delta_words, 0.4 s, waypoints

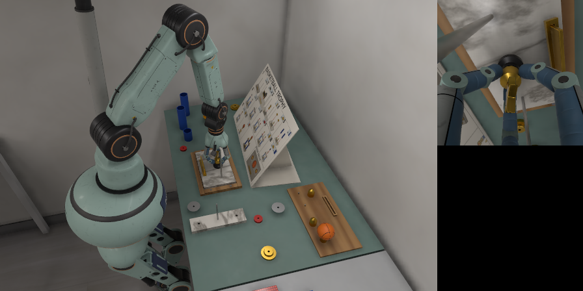R -45 948 982, 0 100 0, -81 0 59, 24, tips 0 -19 147, 18 11 147, -17 10 146. Base. Camera 1010, -3 66 75, 100 4 0

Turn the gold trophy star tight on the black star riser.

R up 1 tipaway 0 close 17t500508497i490493495m510495496 B500500500
